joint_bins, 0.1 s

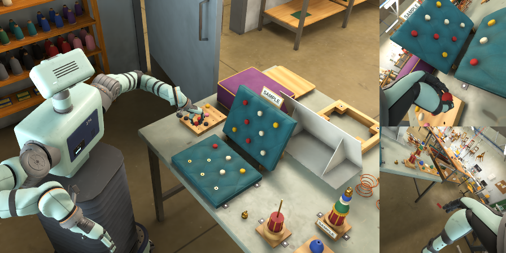R joints 55 120 -35 130 113 -66 61, 403 -354 312, 0 0 -100, 100 0 0, 81, tips 13 -10 103, 18 89 104, 3 90 105. L joints -8 62 12 129 65 -105 95, 375 455 95, 0 1 -100, -79 -62 0, 18, tips 13 -23 105, 18 -53 106, 3 -54 106. Torso joints 241. Base. Camera 863 -737 1255, -30 67 -68, 92 40 -1

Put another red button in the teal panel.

128 128 128 128 128 128 128 255 128 128 128 128 128 128 128 128 128 145 127 113 126 129 124 130 9 128 128 128 128 128 128 128 128 128 128 128 128 128
